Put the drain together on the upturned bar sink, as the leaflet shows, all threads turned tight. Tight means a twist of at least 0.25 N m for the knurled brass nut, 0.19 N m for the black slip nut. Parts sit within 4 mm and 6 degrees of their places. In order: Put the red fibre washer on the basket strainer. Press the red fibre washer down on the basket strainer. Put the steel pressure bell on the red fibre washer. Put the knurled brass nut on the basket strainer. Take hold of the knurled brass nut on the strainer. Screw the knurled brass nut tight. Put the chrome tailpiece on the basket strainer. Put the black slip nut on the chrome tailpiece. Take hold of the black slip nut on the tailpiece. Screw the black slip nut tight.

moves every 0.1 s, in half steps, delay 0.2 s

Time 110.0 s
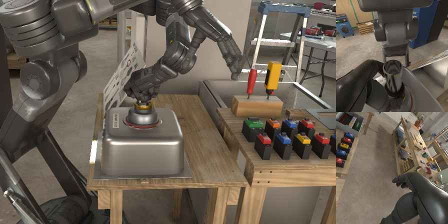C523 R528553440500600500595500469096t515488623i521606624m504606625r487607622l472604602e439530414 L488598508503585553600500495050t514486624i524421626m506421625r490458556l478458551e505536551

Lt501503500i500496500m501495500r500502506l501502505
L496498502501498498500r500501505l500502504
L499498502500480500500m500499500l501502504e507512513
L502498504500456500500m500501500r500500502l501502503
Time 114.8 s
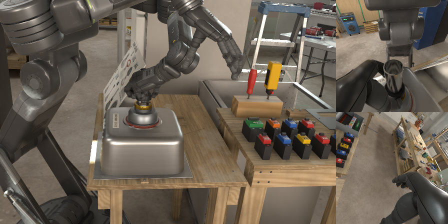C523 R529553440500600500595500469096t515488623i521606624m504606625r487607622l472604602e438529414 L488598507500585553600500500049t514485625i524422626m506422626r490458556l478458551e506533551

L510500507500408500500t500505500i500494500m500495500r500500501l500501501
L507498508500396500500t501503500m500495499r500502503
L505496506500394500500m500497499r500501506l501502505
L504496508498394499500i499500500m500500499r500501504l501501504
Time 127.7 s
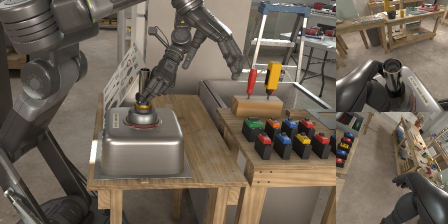C523 R529553440500600500595501469096t515488623i521606624m504606625r487607622l472604602e438529413 L489599508448585502504500600045t515483624i523423625m506423625r490459558l479459552e515506591

L490498497502604501500e496588419
L488498499502604501500i500507499r500498499e484590409
L487498500502604501500e469572399
L486498502502604501500e459564398
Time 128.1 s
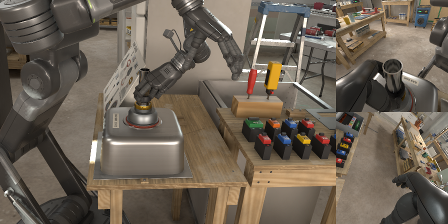C523 R529553440500600500595501469096t515488623i521606624m504606625r487607622l472604602e438529413 L489599508461585535567499574045t514483624i523423625m506423625r490459556l478458551e515518575

L488498503502602501500t502490499i499505500m500505499e453562406
L489498504502586501500t501498500i500501500m500501500r500501500e458554430
L491498506502566501500t500501500i500499500m500499500e466540449
L494498508500536500500t500501500i500498500m500498500e482522474
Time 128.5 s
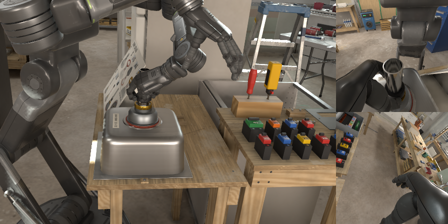C523 R529553440500600500595500469096t515488623i521606624m504606625r487607622l472604602e438529413 L488599507491585552599499517046t514484624i524423625m506423625r490457556l478458551e509531556

Lt500502500i500498500m500498500
Lt500502500i500497500m500498500
Lt501505500i500496500m500496500r500501502l500501501
Lt501504500r500501503l500501503
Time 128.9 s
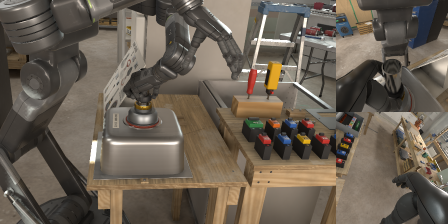C523 R529553440500600500595500469096t515488623i521606624m504606625r487607622l472604602e438529414 L488599508503585553600500495051t514486624i524421625m505421625r490458556l478458551e505536550

Lt501502500m501498500r500501507l501502506
L500498503500484500500m501499500l500500504e506512515
L503498502500460500500r500501504l500500502
L506498505500434500500r500501503l500500502
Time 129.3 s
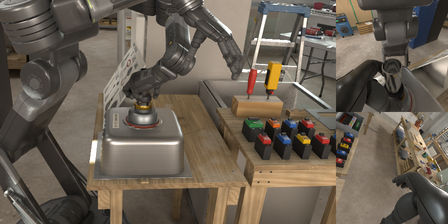C523 R529553440500600500595500469096t515488623i521606624m504606625r487607622l472604602e438529413 L488599508503585553600500495058t515490624i524417625m506417625r490459561l479460555e505536550

L508498506500412500500r500500502
L510498507498400499500r500500502
L508498509498396499500l500500502
L506496509500396500500
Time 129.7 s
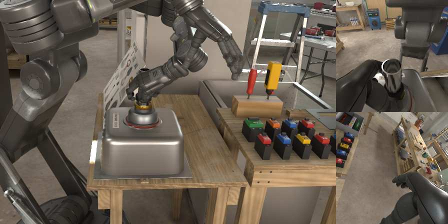C523 R529553440500600500595500469096t515488623i521606624m504606625r487607622l472604602e438529413 L488599508479585549592499540058t515490624i524417625m506417625r491460565l478460557e510538561

L504498511500394500500l501501502
L501498511498396499500
L501498511498398499500
L500496510497410500500
